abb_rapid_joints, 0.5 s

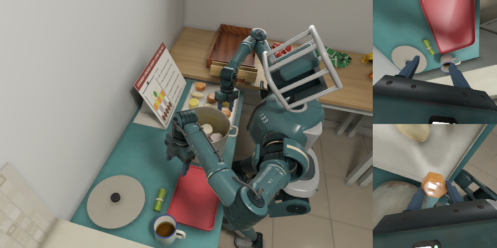R joints 122 61 -119 140 -72 72 124, 275 -183 96, -10 15 -98, -79 -61 -1, 53. L joints 142 58 -121 114 109 -97 103, 396 300 236, 10 15 -98, -81 58 1, 74. Torso joints 261. Base. Camera 252 782 985, 16 -67 -73, -97 -26 3
T_ROB_R: MoveAbsJ [122.5,60.9,-119.0,139.7,-71.6,72.1,123.9], vmax, fine, tool0;
T_ROB_R: g_MoveTo 53.4;
T_ROB_L: MoveAbsJ [142.0,58.2,-120.8,113.5,109.3,-96.9,102.6], vmax, fine, tool0;
T_ROB_L: g_MoveTo 73.9;
Set_torso [260.7];
Set_base [0.0,0.0,0.0];

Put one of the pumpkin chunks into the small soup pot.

T_ROB_R: MoveAbsJ [133.4,52.6,-105.9,130.3,-49.8,82.3,125.2], vmax, fine, tool0;
T_ROB_R: g_MoveTo 47.9;
Set_base [-0.2,-0.1,0.0];
